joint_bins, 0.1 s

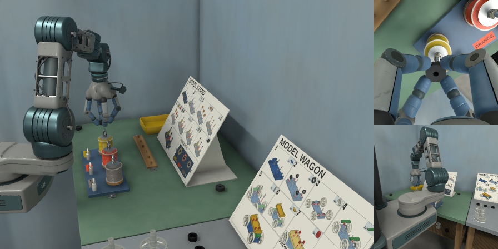R joints 8 -84 15 106 0 59 -123, 314 332 951, 0 1 -100, -94 -33 0, 27, tips 0 -22 156, 23 0 157, 0 23 157, -23 0 157. Torso joints 571. Base. Camera 579 -1131 1544, 3 92 -39, 100 -4 0

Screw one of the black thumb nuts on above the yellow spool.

128 128 128 128 128 128 128 19 128 128 128 128 128 128 128 128 128 128 128 128 128 128 128 128
